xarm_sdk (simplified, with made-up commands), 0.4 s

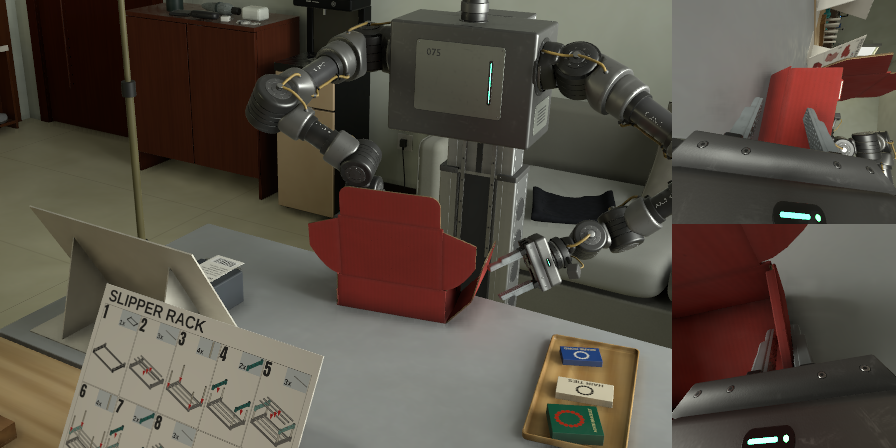R 466 -103 789, 45 7 -89, 17 -99 1, 20. L 400 217 839, 63 -69 -36, 6 -41 91, 58. Base. Camera 2063 701 1684, -82 -43 -39, -47 88 1
right.set_servo_cartesian([466.2, -102.9, 789.1, 179.6, -27.0, 9.8])
right.set_gripper_position(155)
left.set_servo_cartesian([400.2, 216.9, 839.1, 111.4, -12.6, 37.4])
left.set_gripper_position(447)
base.move(0.0, 0.0, 0.0)

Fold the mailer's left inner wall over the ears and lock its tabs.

right.set_servo_cartesian([471.3, -101.3, 777.2, 179.9, -30.1, 9.3])
right.set_gripper_position(154)
left.set_servo_cartesian([424.4, 159.5, 849.6, 105.5, -9.1, 36.5])
left.set_gripper_position(493)
base.move(0.1, 0.0, 0.0)
